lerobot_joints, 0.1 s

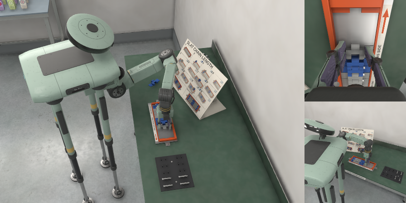R joints 0 107 72 121 66 96 162, 387 -345 914, 0 0 -100, -95 30 0, 42. Torso joints 572. Base. Camera -173 -1364 2349, 29 62 -73, 90 -43 -1
{"j1.pos": 0.3, "j2.pos": 107.3, "j3.pos": 71.9, "j4.pos": 120.8, "j5.pos": 65.9, "j6.pos": 96.1, "j7.pos": 162.3, "grip.pos": 35, "t1.pos": 572.0, "forward.pos": 0.0, "left.pos": 0.0, "turn_left.pos": 0.0}

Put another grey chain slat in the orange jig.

{"j1.pos": -0.7, "j2.pos": 107.0, "j3.pos": 71.5, "j4.pos": 121.6, "j5.pos": 65.9, "j6.pos": 96.2, "j7.pos": 162.5, "grip.pos": 29, "t1.pos": 572.0, "forward.pos": 0.0, "left.pos": 0.0, "turn_left.pos": 0.0}
